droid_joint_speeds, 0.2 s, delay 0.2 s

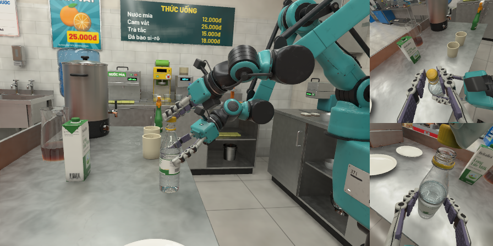R joints 1 49 161 32 38 141, 705 -105 990, 79 32 -53, 37 -93 0, 62. L joints -13 35 132 40 47 129, 706 -96 1125, 56 -61 -57, -74 -68 0, 30. Torso joints 256. Camera 768 596 1246, -14 -97 -21, -99 13 4

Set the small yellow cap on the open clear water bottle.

[0.00, 0.00, 0.00, 0.00, 0.00, 0.00, 0.53, 0.00, 0.03, 0.04, 0.00, 0.00, 0.00, 1.00, 0.000]
